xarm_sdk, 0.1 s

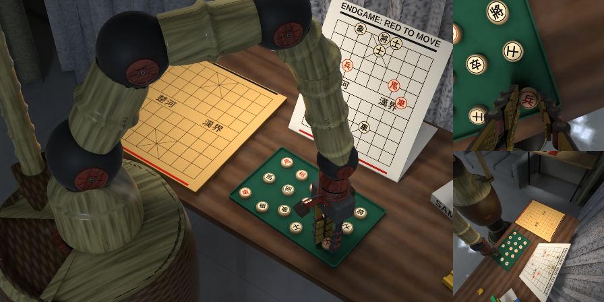R 499 -107 43, 1 0 -100, 0 -100 0, 27. Base. Camera -164 -852 1449, 32 58 -75, 86 -51 -3
arm.set_servo_cartesian([498.6, -106.7, 43.1, -179.9, -0.4, 0.1])
arm.set_gripper_position(174)
base.move(0.0, 0.0, 0.0)

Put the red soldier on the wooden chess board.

arm.set_servo_cartesian([498.3, -106.2, 55.8, -179.9, -0.3, 0.1])
arm.set_gripper_position(0)
